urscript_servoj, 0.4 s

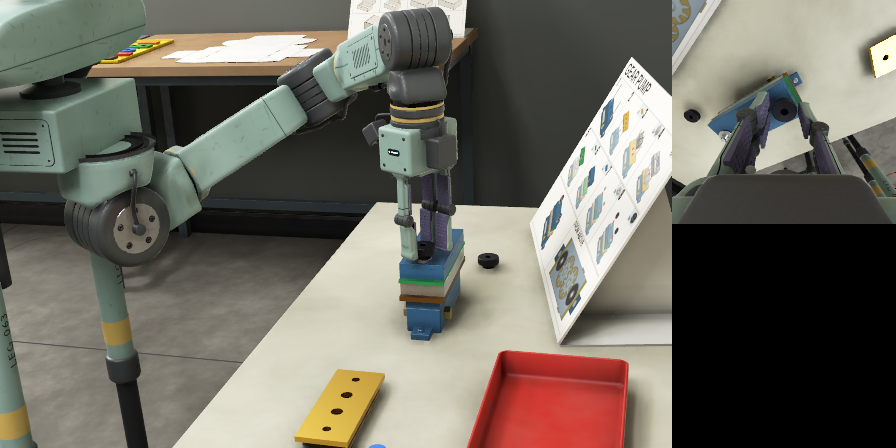R joints -59 107 66 107 65 106 154, 649 7 981, 0 0 -100, -50 -87 0, 35. Torso joints 573. Base. Camera 920 -1076 1406, -31 89 -34, 95 31 -7
servoj([-1.0220, 1.8754, 1.1558, 1.8704, 1.1417, 1.8512, 2.6873])
rq_move(180)
set_torso([0.573])
set_base([0.000, 0.000, 0.0000])

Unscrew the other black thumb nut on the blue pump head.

rq_move(206)
